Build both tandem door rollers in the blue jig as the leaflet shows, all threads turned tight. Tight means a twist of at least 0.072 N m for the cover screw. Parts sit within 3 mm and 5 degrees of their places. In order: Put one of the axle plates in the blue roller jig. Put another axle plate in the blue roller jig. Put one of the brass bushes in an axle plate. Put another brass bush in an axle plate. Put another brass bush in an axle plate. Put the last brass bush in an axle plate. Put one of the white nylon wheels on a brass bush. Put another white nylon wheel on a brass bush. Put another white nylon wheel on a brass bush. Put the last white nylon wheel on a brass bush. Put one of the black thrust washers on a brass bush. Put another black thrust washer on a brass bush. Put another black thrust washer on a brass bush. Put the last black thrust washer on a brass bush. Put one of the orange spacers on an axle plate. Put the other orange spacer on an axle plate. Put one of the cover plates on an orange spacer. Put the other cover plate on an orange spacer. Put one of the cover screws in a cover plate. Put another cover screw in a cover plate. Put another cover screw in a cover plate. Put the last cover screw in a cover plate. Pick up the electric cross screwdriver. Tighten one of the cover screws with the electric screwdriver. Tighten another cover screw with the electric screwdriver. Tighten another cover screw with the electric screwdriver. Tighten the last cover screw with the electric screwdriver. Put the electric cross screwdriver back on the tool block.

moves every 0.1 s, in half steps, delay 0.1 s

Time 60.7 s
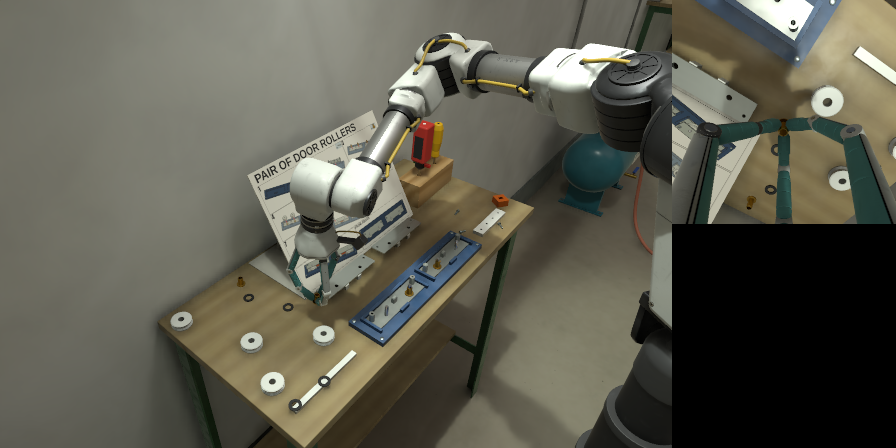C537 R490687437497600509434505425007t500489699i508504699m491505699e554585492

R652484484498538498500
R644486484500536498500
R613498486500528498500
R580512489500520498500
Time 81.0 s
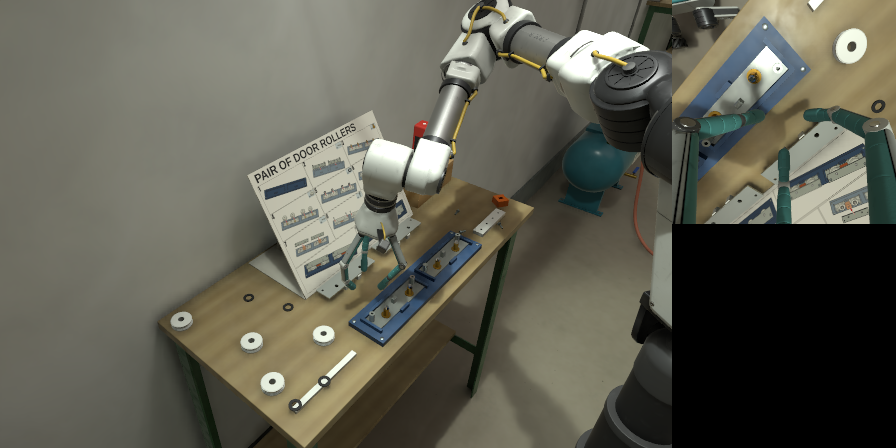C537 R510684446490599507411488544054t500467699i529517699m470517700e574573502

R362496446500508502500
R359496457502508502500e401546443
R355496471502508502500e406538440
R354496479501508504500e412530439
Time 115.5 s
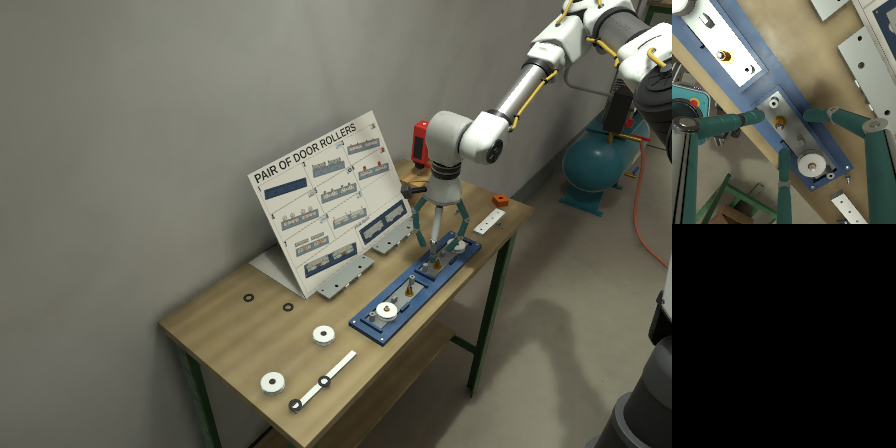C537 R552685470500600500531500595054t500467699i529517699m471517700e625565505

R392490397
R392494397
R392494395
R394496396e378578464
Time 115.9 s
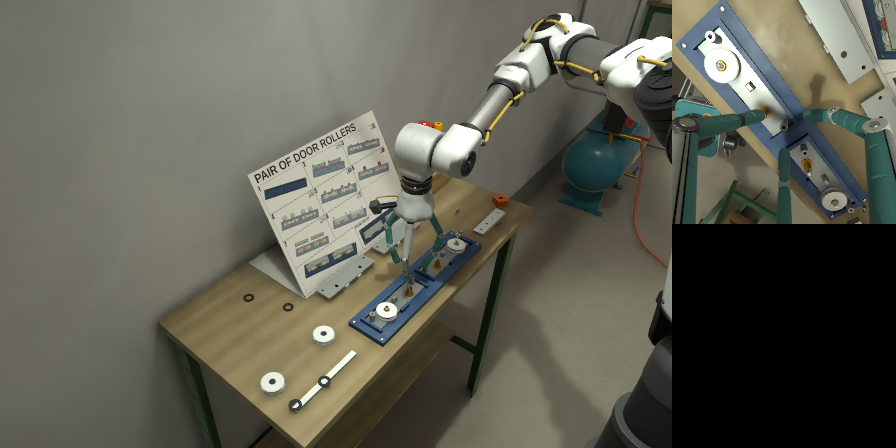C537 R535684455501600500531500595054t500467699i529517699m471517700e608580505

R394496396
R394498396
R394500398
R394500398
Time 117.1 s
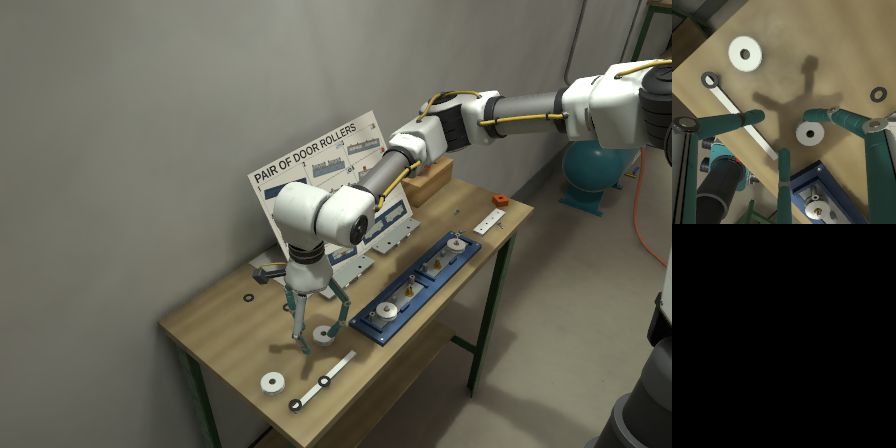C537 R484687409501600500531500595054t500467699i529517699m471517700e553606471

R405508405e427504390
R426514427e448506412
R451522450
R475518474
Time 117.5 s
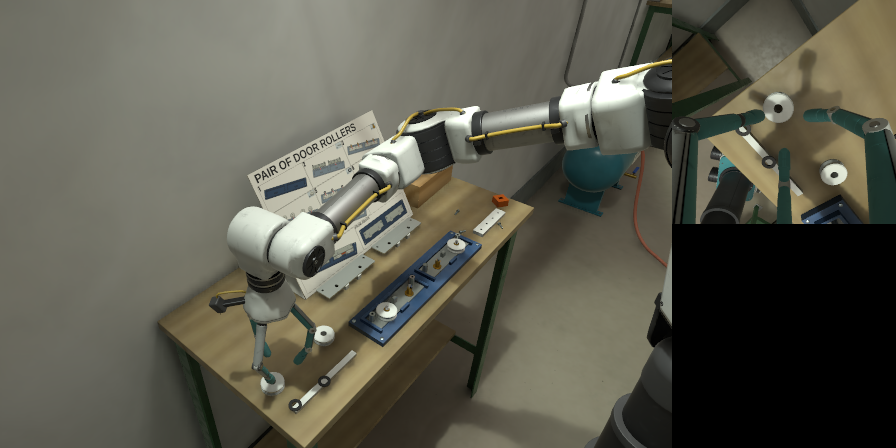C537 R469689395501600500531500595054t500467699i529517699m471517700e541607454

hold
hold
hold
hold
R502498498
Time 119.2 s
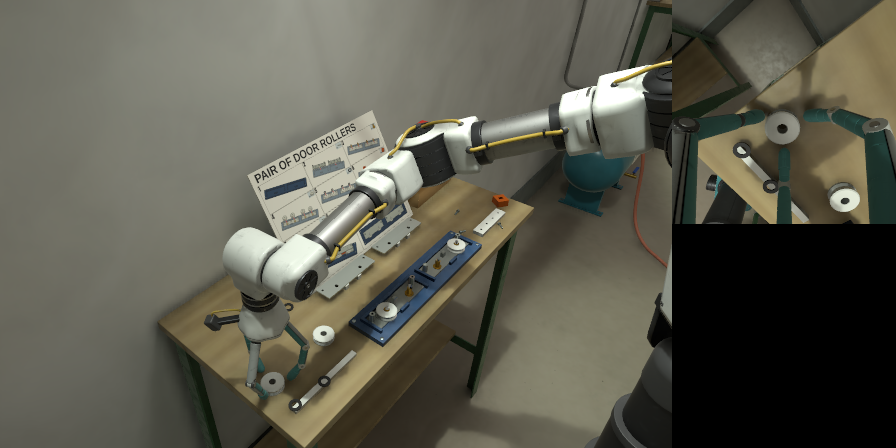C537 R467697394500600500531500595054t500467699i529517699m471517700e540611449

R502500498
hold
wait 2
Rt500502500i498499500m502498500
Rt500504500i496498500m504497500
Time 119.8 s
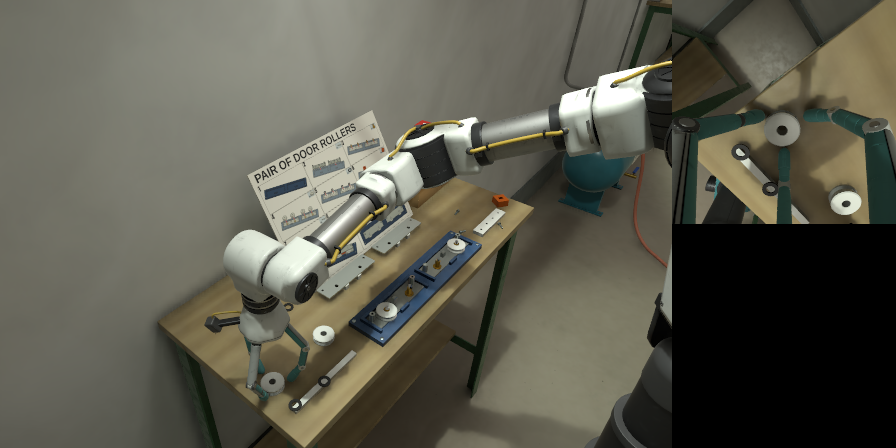C537 R467698394500600500531500595054t500467699i529517699m471517700e540612449

Rm504497500
Rt500504500i496498500m504497500
Rt500504500i496498500m504498500
Ri496498500m504498500
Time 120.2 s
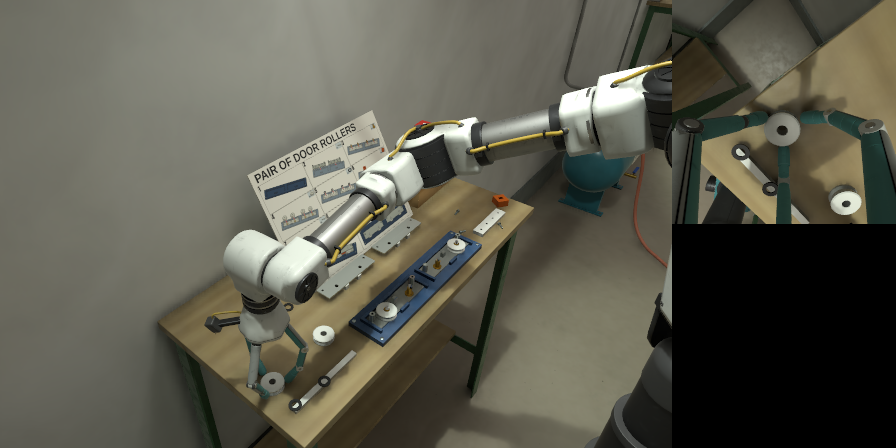C537 R467698394500600500531500595043t500472699i524514699m476513700e540612449

Rt500504500i496498500m505498500
Rt500501500i499499500m502499499
Rt500504499i494496498m507496498
Rt500508498i488493497m512492496
Rt500511497i486492495m514491495
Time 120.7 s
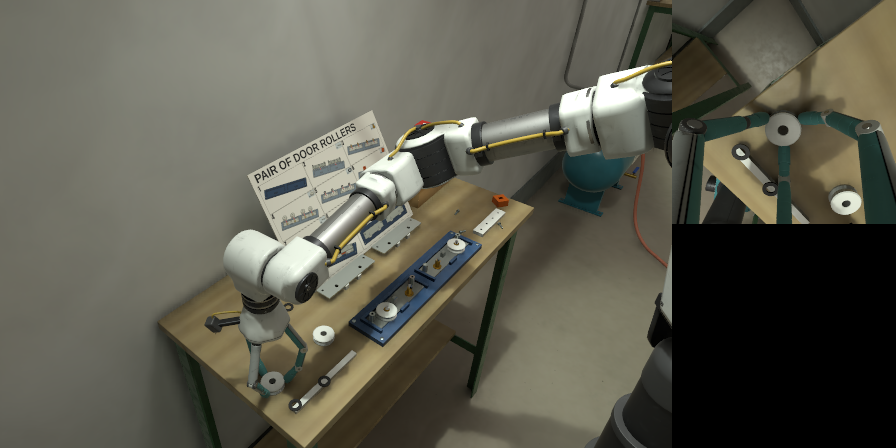C537 R467698394500600500531500595039t500474699i522513699m478513700e540612449

Ri487493496
hold
hold
R506476501
R515458508
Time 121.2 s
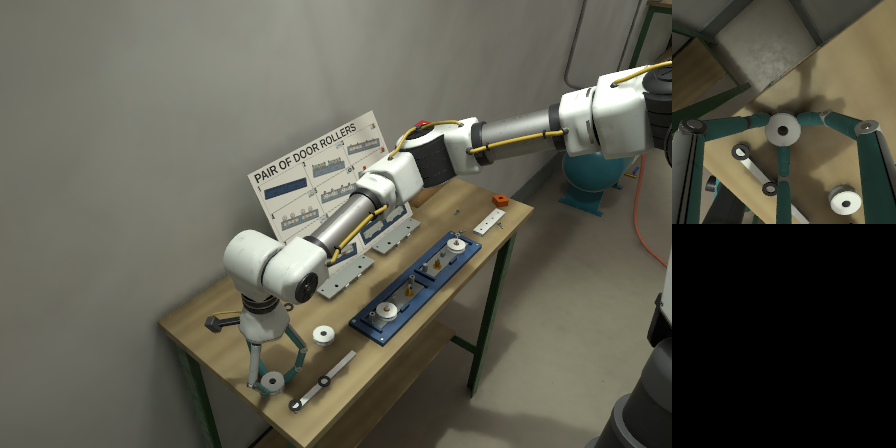C537 R467698394500600500531500595037t500475699i521512699m478512699e540612449

R540450532
R570456559e544480587
R593466580e565480610
R608470592e578480616
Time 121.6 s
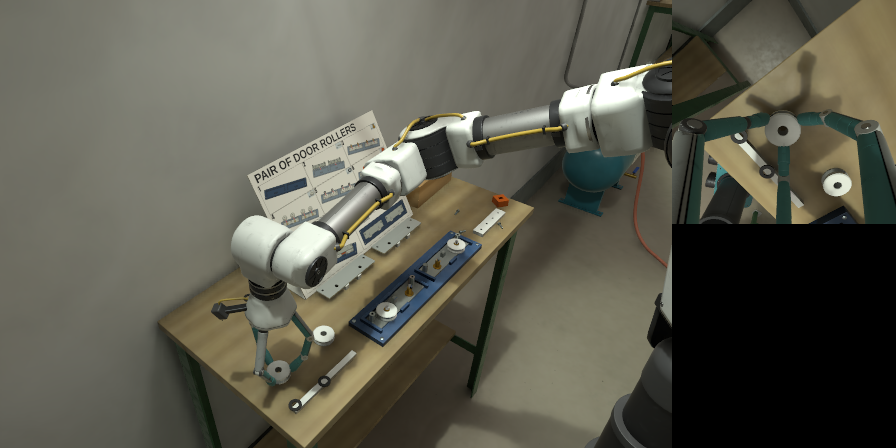C537 R471692398499600500531500595037t500475699i521512699m478512699e543610456

R614474595e588478616
R616476596e595474611
R614476595e600468605
R616476596e603462598
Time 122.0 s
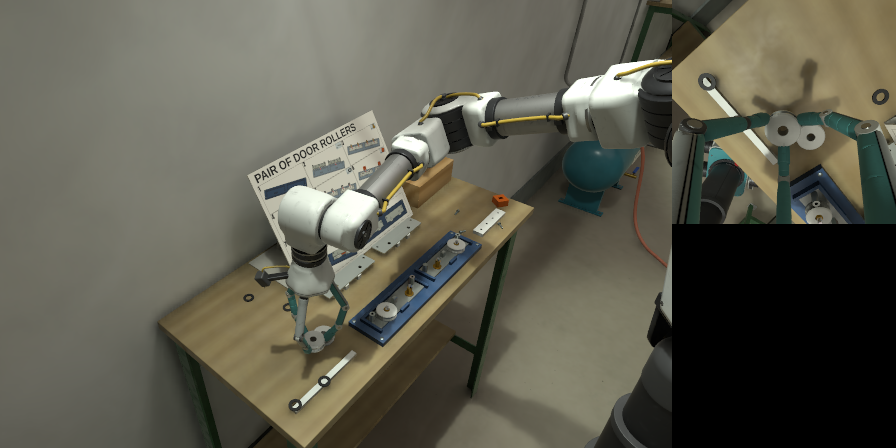C537 R488688412499600500531501595037t500475699i521512699m478512699e556606474

R616478596
R616480596
R616484596
R616486596
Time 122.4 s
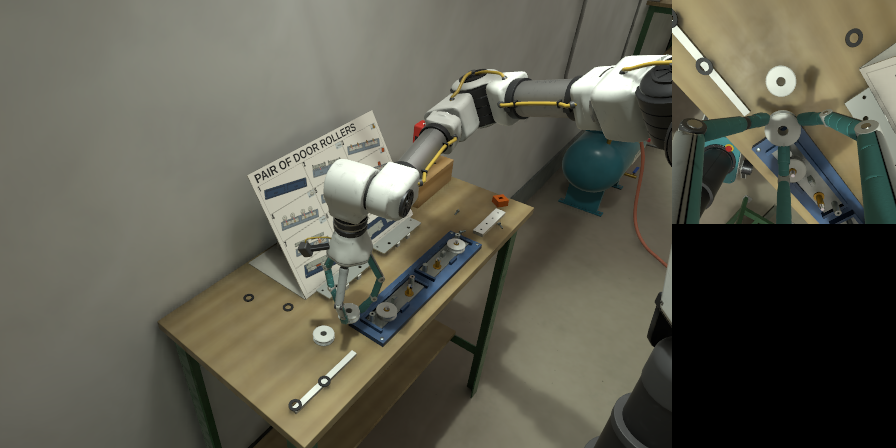C537 R505685428499600500531501595037t500475699i521512699m478512699e573600489

R616490596
R615492598
R615494598
R615494598
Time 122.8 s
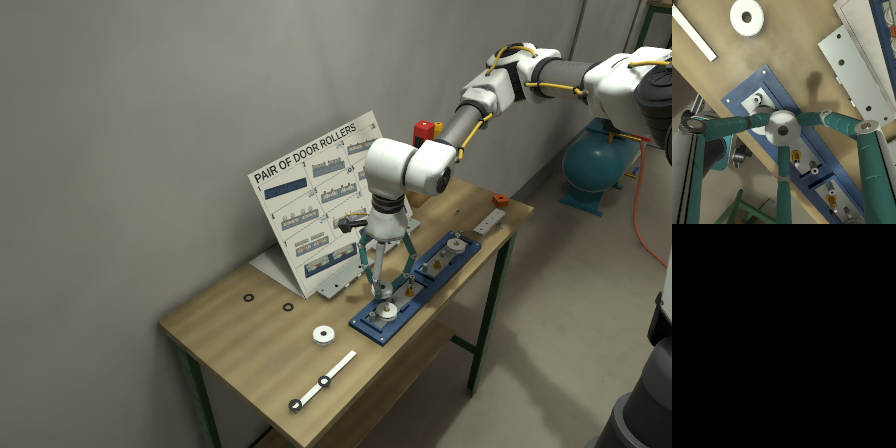C537 R523684443499600500531501595037t500475699i521512699m478512699e593591500

R616496596i487495497
R614496595
R612496593500500498500
R604498588
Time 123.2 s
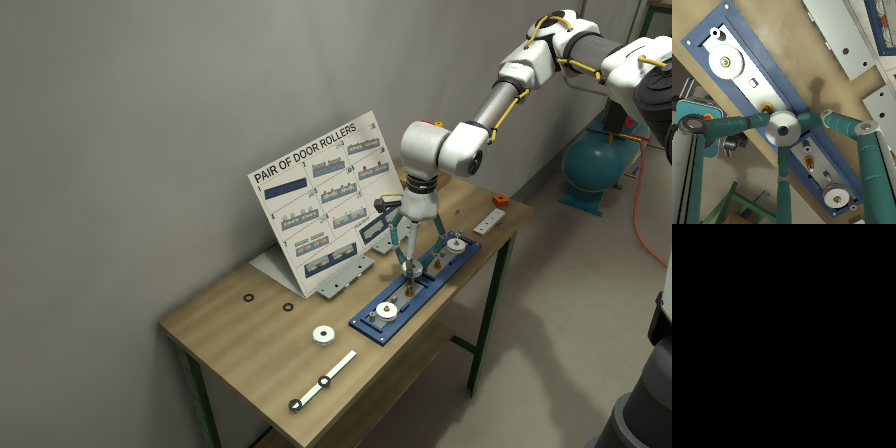C537 R540683458499600500531501595037t500475699i521513699m478512699e612577505

R583508569
R556518546t500509498i488493496
R533518523
hold
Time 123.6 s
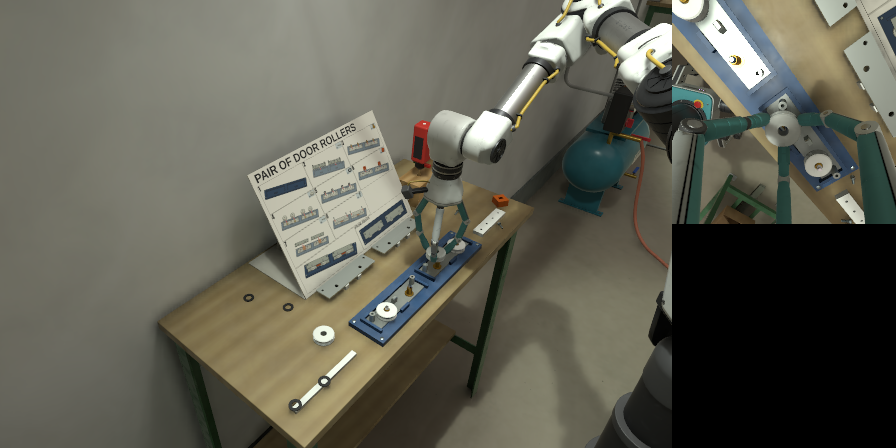C537 R554684470500600500531501595037t500475699i520513699m478512699e625565505

hold
R504500501
hold
hold
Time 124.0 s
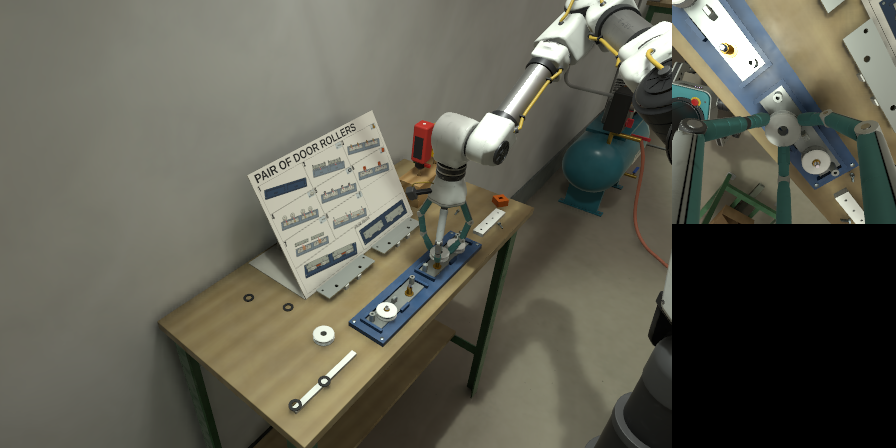C537 R556686472500600500531500595037t500475699i521513699m478512699e626564505

hold
R501502496
R498506498
R498510498
R498512498
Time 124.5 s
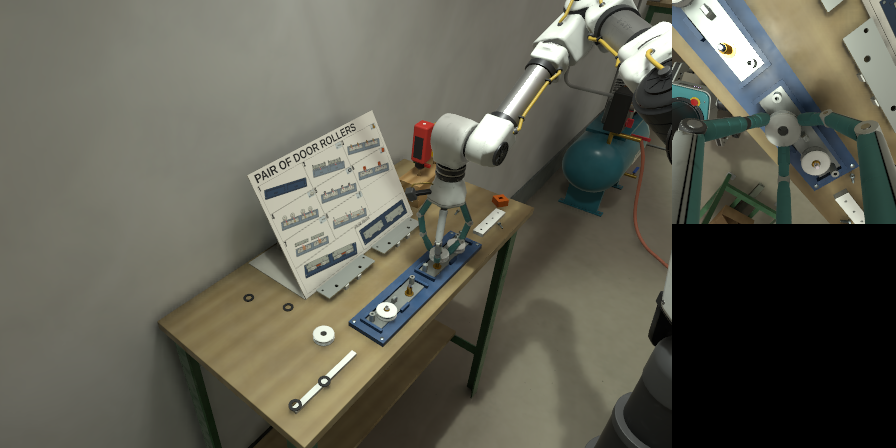C537 R556687472500600500531500595037t500475699i521513699m478512699e626564505

R501514496
R501514496
R500514498
R500512498
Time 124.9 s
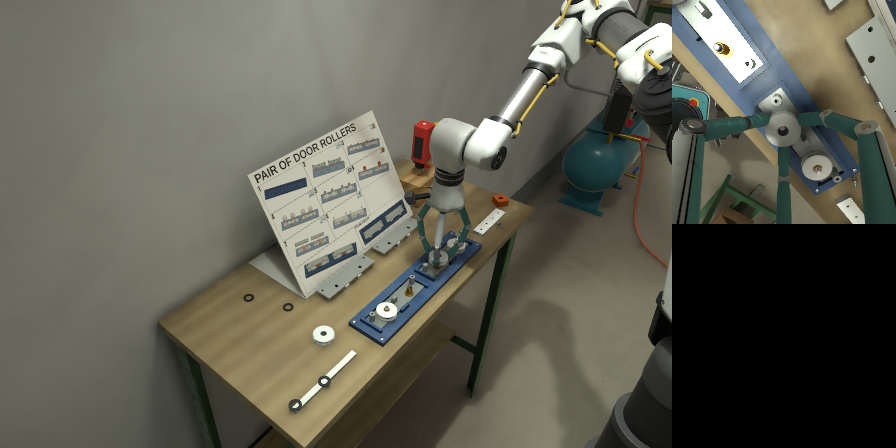C537 R556689472500600500531500595037t500475699i521513699m478512699e624566505

R502516498
R502520498
R500518498
R500512498
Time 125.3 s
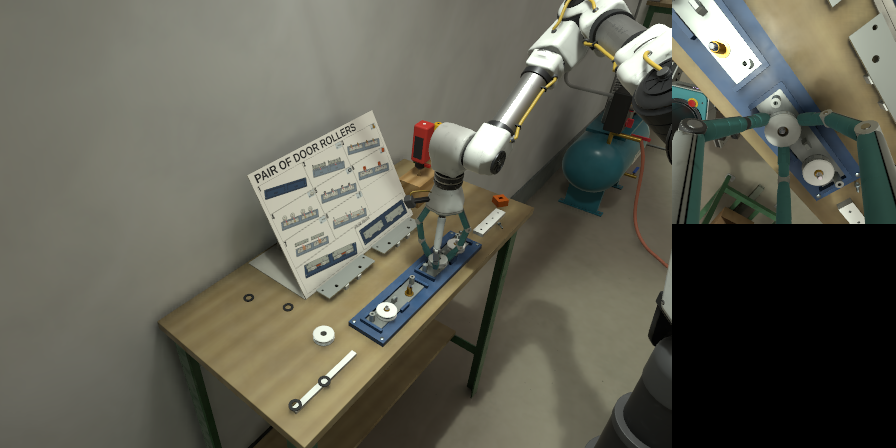C537 R556692472500600500531500595037t500475699i520512699m478512699e624567505

R503508496502500502500
hold
hold
hold
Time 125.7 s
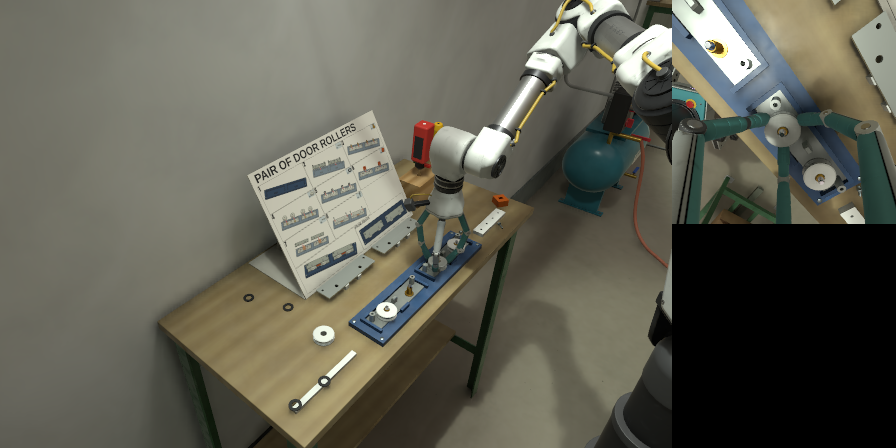C537 R556693472499600500531500595037t500475699i520512699m478512699e623568505

R500498498
hold
Rt500507498i491496497m511494497
Rt500502499i497499499m504498499
Rt500499500i501500500m499500500
Rt500499500i501501500m499501500
Rt500498500i502501500m499501500
Rt500498500i502501500m498501500
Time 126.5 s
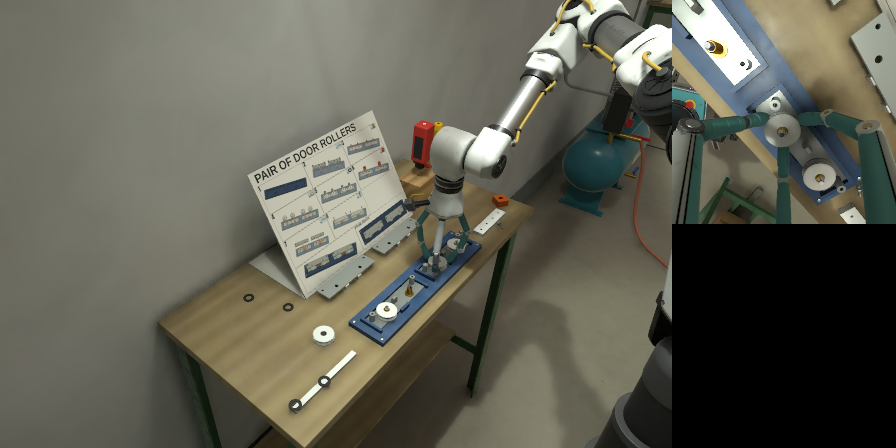C537 R555693472499600500531500595040t500473699i522513699m476513699e623568505

Rt500495500i506503500m496503500
hold
Rm497502500
Rt500499501
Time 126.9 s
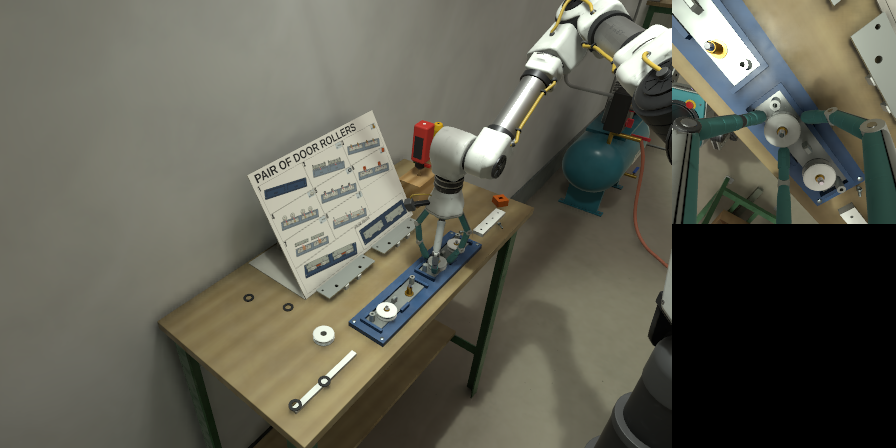C537 R555693472499600500531500595050t500468699i527516699m473516699e623568505

R503494496t500499501i501500501
R499476496
R492458489
R464454469
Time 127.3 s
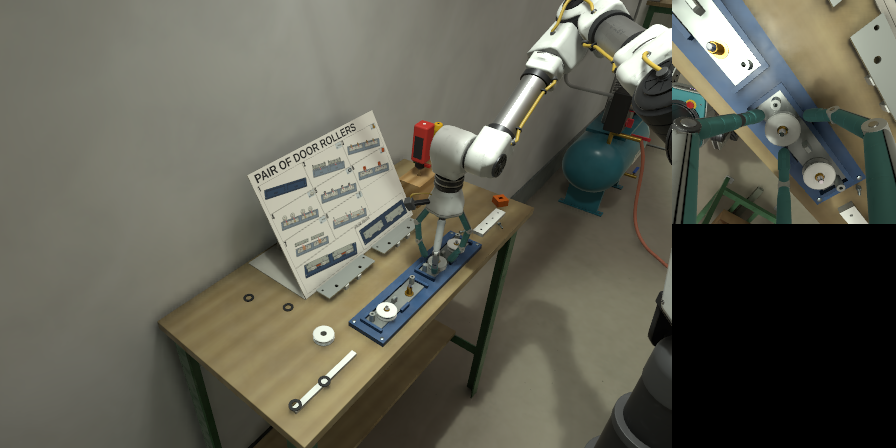C537 R555692472499600500531500595053t500467700i529516700m471516699e623567505

R433462444
R404472423500500498500
R389480413
R384484408e389590486
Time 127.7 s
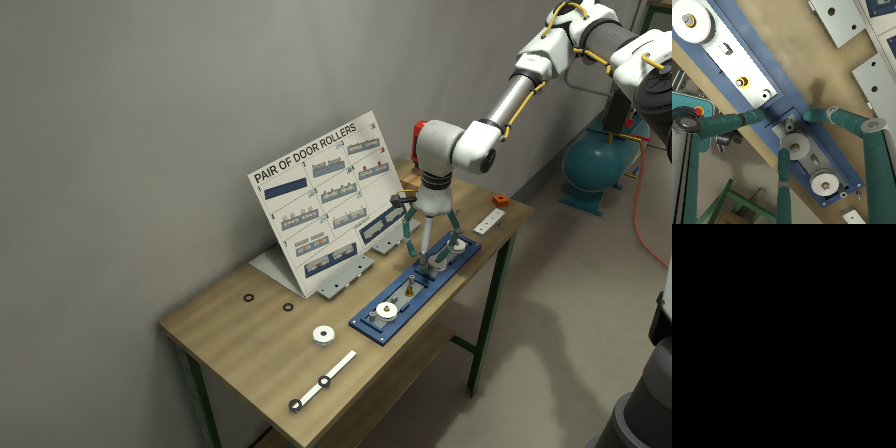C537 R545687464499600500531500595053t500467700i529516700m471516699e618572505

R384486406
R384488406
R382490406
R384498404
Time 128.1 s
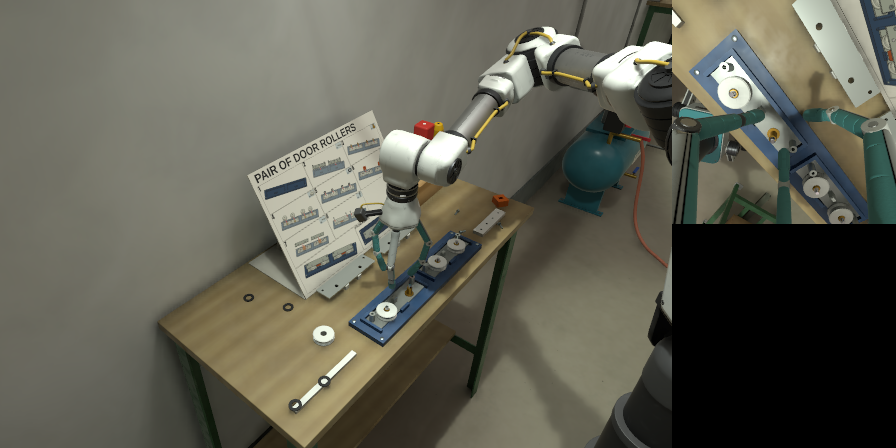C537 R527685450500600500531500595053t500467700i529516700m471516699e600586503

R384504404
R384508404
R384510406e383550427
R388512409e390542423
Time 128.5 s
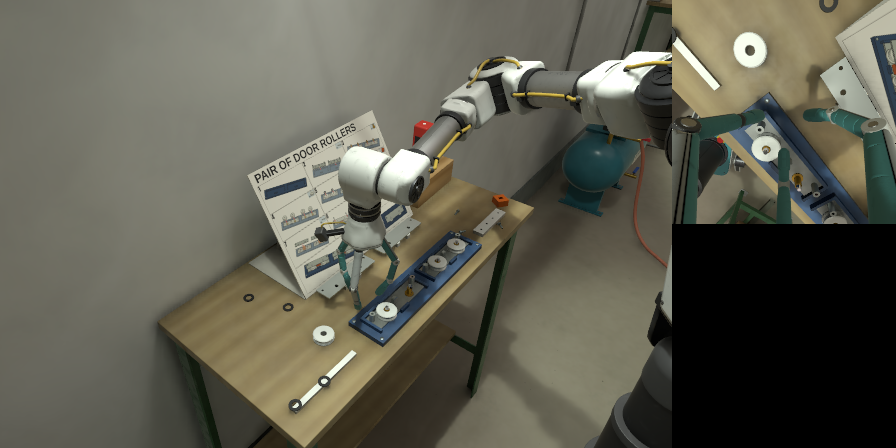C537 R508686436501600500531500595053t500467700i529516700m471516699e581597494

R395512416e400534423
R419518434
R446524454
R473522474
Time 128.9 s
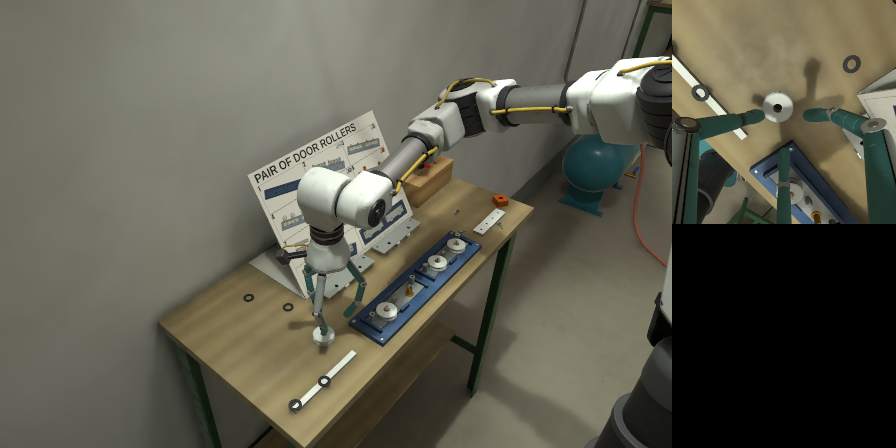C537 R493689424501600500531499595053t500467700i529516700m471516699e564604482

hold
hold
hold
hold
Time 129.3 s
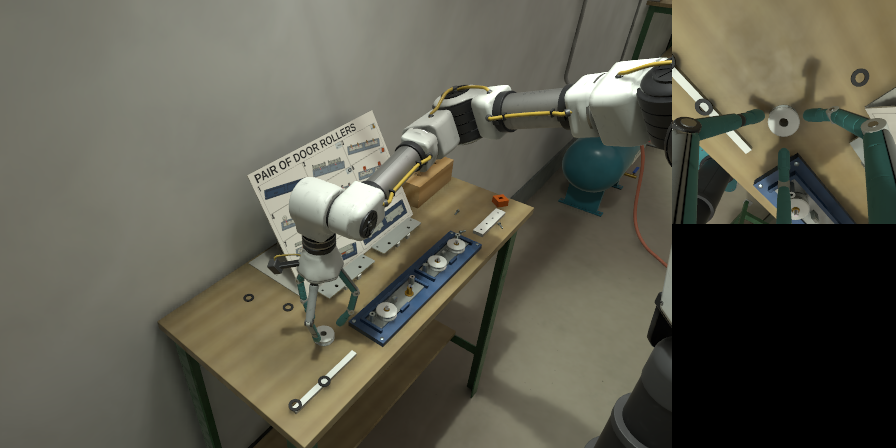C537 R490691422500600500531500595053t500467700i529516700m471516699e561606479

hold
R500510500
R500520502
R500530502
R502530500
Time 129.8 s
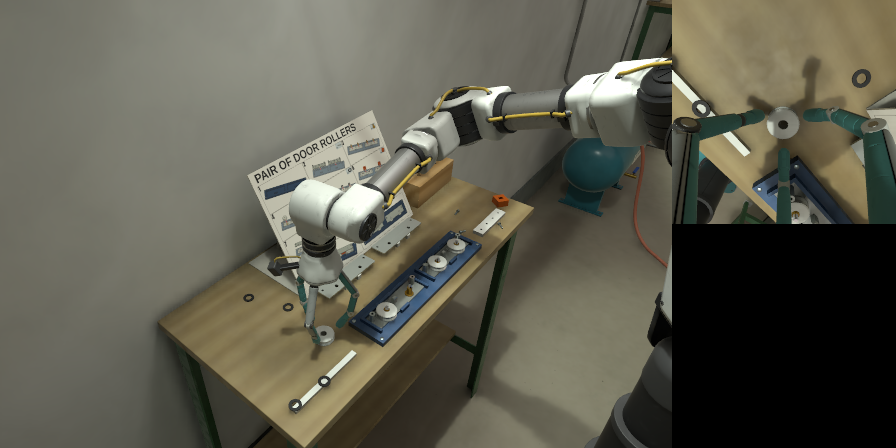C537 R490693422500600500531500595053t500467700i529516700m471516699e561606478

R502524498
R500516498
R500508498
hold
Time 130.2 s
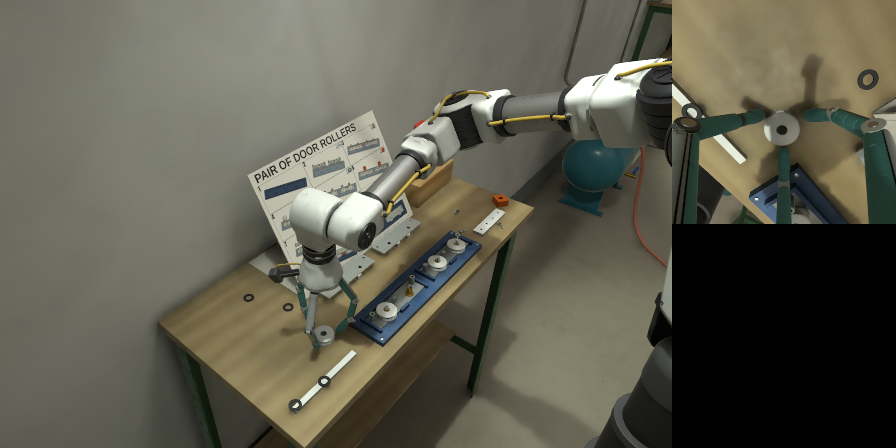C537 R490697422500600500531500595053t500467700i529516700m471516699e561608478

R502500498
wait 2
Rt500505500i495497500m504498501
hold
Rt500506500i495497500m504498500
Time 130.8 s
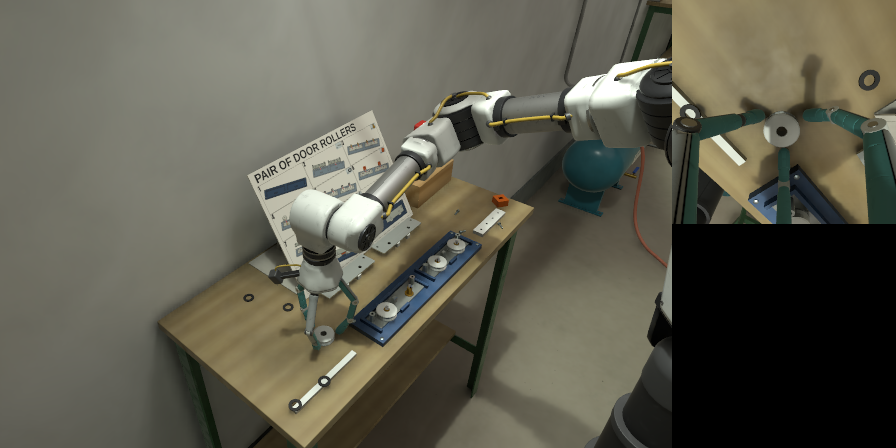C537 R490698422500600500531500595051t500468700i528516700m472516699e561609477

Rt500505500i495497500m505497500
Rt500505500i495497500m505497500
Rt500501500i495497500m500499500
Rt500504499i495498499m504497499
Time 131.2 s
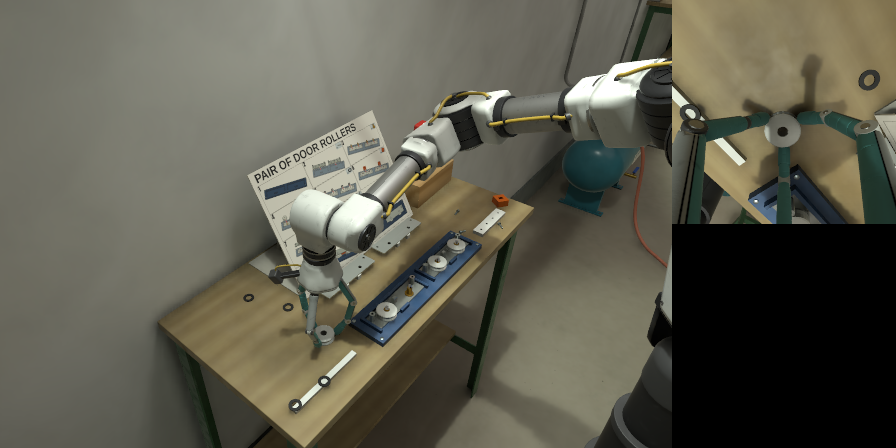C537 R490698422500600500531500595039t500474700i522512700m476514700e561609478

Rt500508498i491495497m510494497
Rt500511497i488493496m515492496
Rt500508497i491494496m512494496
Rt500508498
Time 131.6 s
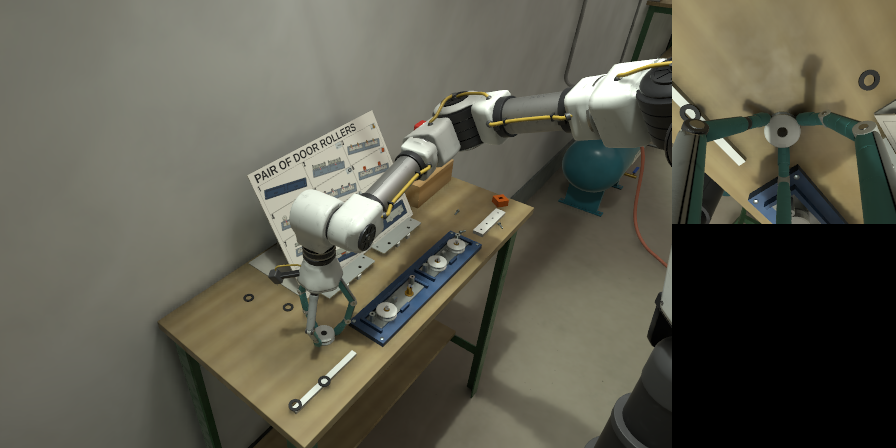C537 R490698423500600500531500595037t500475700i520512700m476513700e561609478

hold
Ri490495497m511493497
hold
hold
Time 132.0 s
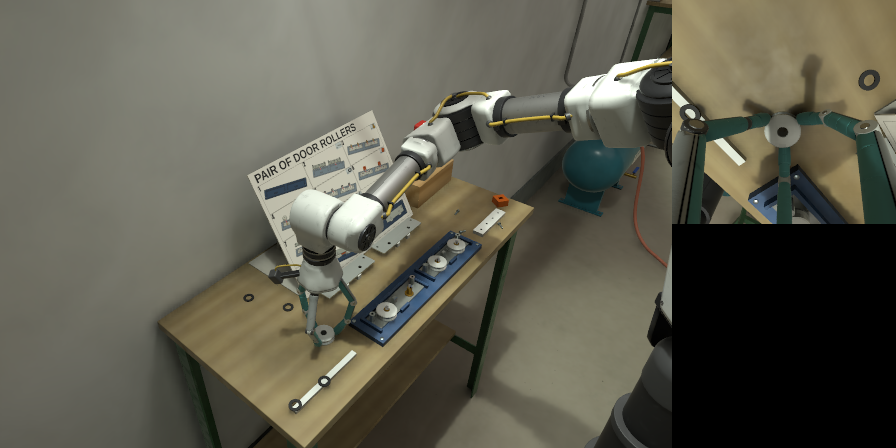C537 R490698423500600500531500595037t500475699i521511699m477514699e561609478

R504478499t500509498i489494497m512492497
R512460504
R538446520i488494497m512492496
R570444536m513492496e554460558
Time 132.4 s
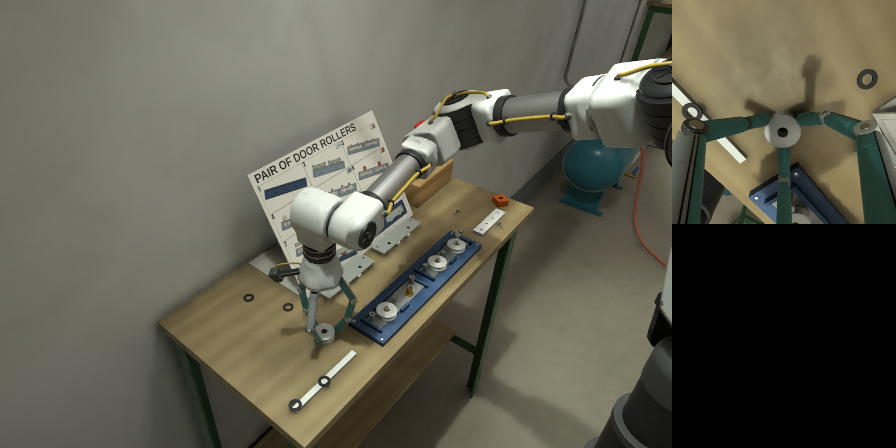C537 R490696423500600500531500595037t500476699i520512699m477514700e562608478

R595448554e578452574
R610454562t500510498
R616462565i488493496m514491495
R620468568t500510497i487493496
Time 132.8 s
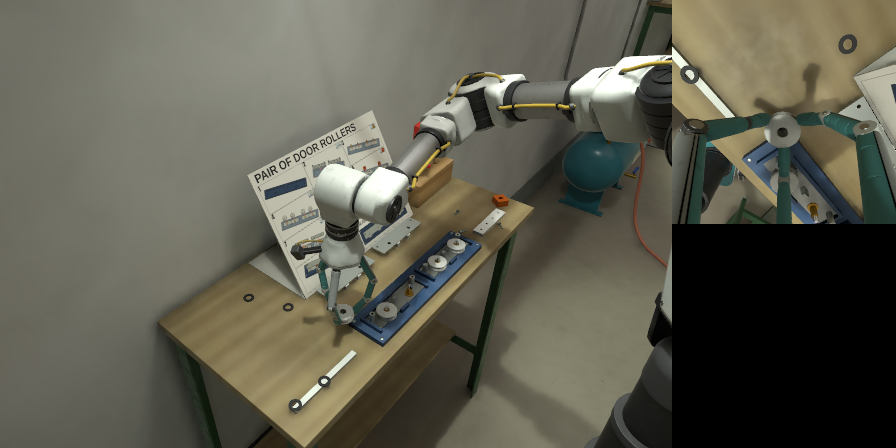C537 R502688430499600500531500595037t500476699i520512699m477514700e572601488

R622476568
R622482568
R618490566m515491496
R609496560i486492496
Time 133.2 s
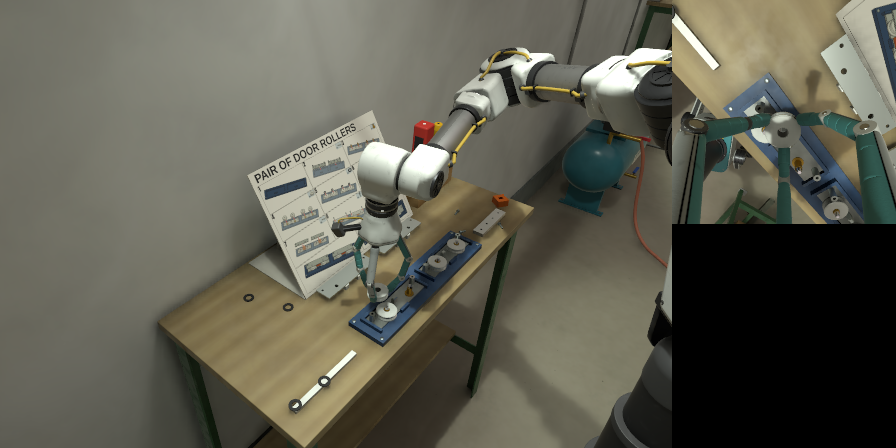C537 R520684441499600500531500595037t500476699i520512699m477514699e589593498

R584508547
R558518531
R532518515
hold
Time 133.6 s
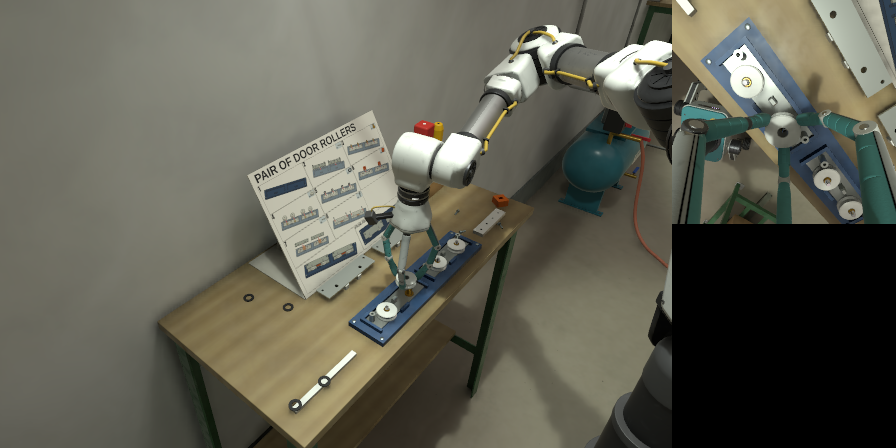C537 R534685449500600500531500595036t500476699i520512699m477514700e603585503

hold
hold
hold
hold
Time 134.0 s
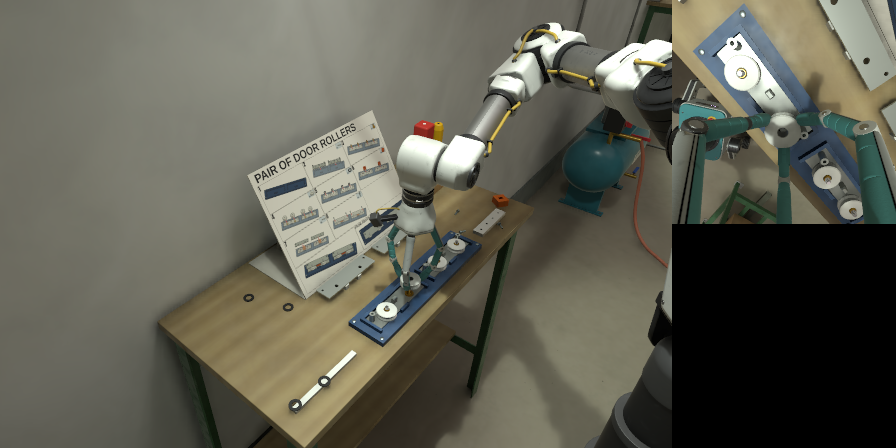C537 R536687450500600500531500595036t500476699i520512699m477514700e604585503

R502500498
R502504498
R503508496
R501510496
R500512498
R500512498
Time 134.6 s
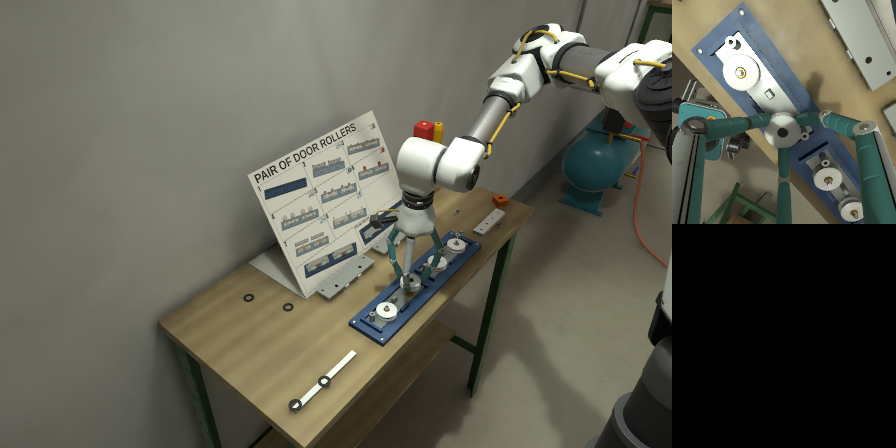C537 R536688450500600500531500595036t500476699i520512699m477514700e604585503

R502512498
R502512498
R502514498
R502518498
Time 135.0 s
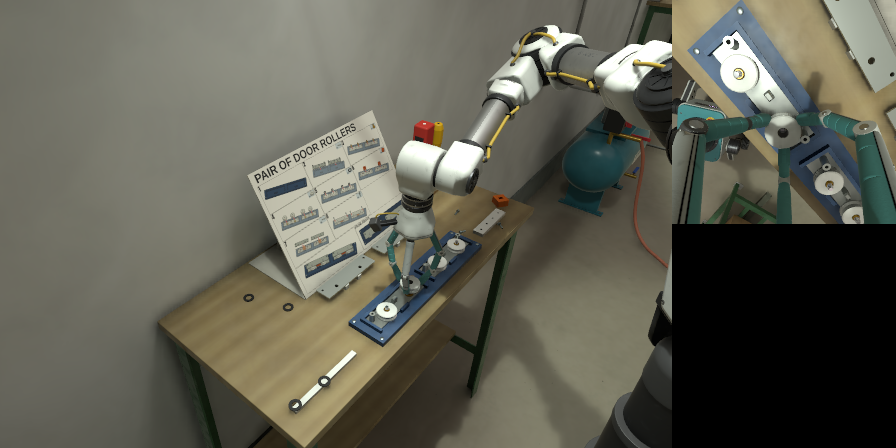C537 R536689450500600500531500595036t500476699i520512699m477514699e603586503

R502520498
R500512498
R503508496
hold
